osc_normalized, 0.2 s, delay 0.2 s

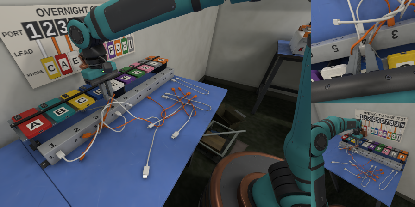R 734 -217 109, -8 3 -100, 56 83 -1, 11. Camera 526 227 403, 4 -80 -59, -100 -4 -2

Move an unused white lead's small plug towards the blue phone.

[0.000, 0.000, 0.000, 0.000, 0.000, 0.000, 1.00]
